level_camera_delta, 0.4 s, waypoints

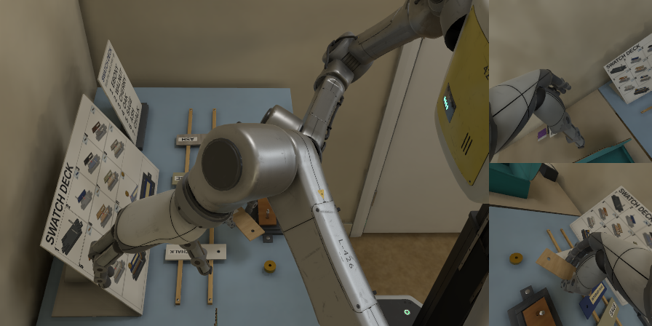R 13 990 771, -2 100 -2, -80 -3 -60, 38, tips 14 23 134, 26 77 135, 7 77 136, -11 46 61. L -97 597 387, 0 100 0, 100 0 2, 104, tips 9 10 133, 25 -112 135, 6 -113 135, -11 -113 131. Base. Camera 1076, 2 73 69, 100 -2 0

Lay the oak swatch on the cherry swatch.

R551499570501553500485t500511498i499495499m499493498r500499500 L500500500500500500500 B500500500
